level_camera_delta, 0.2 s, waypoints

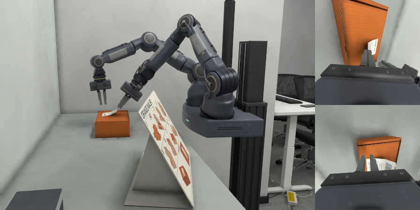R -297 284 1549, 11 99 1, 98 -11 14, 14. L -193 287 1479, -61 79 -2, -78 -61 -10, 0. Base. Camera 422, 0 19 98, 100 -1 0

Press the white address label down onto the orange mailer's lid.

R516511457502501488500 L507524501500500500499 B500500500
